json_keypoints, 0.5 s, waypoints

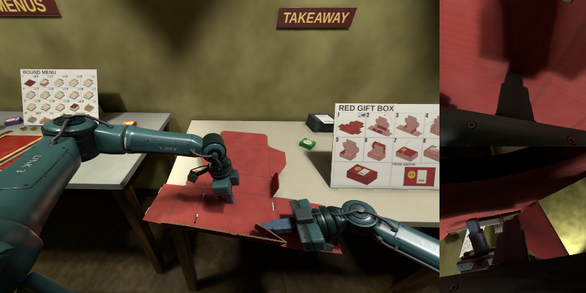R 380 -28 30, -17 91 -38, -98 -19 -2, 0. L 451 92 17, 6 -24 -97, 99 17 2, 0. Base. Head 17 34. Camera 112 26 454, 80 24 -56, 29 -96 0
{"right": {"points": [400.3, -136.6, 75.7, 389.7, -25.6, 30.1, 370.1, -29.5, 29.7]}, "left": {"points": [444.6, 120.6, 133.0, 461.2, 93.3, 16.9, 441.5, 90.0, 16.6]}, "base": [0.0, 0.0, 0.000], "head": [0.293, 0.591]}

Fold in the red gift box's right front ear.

{"right": {"points": [392.8, -129.5, 70.3, 381.6, -18.6, 24.8, 362.0, -22.5, 24.4]}, "left": {"points": [445.9, 120.5, 120.2, 461.0, 92.7, 4.0, 441.3, 89.7, 3.9]}, "base": [-0.4, 0.0, 0.000]}
